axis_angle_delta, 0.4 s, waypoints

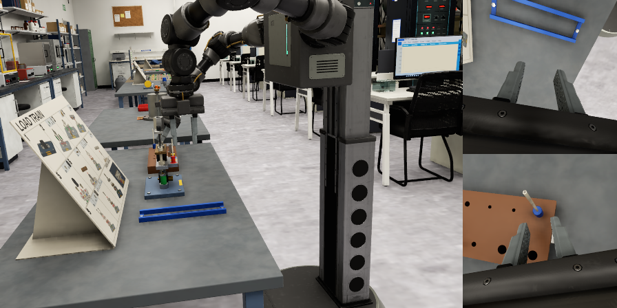R 524 -533 831, 55 16 -82, 28 -96 0, 30. L 500 263 991, 0 0 -100, -100 2 0, 42. Base. Camera 623 1394 1242, -21 -94 -25, -97 23 -5

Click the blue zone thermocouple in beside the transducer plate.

right position: 2.9 0.9 -2.1; rotation: -0.47 0.55 0.69 0.7
left position: 0.0 0.0 0.0
base: 0.0 0.0 0.0
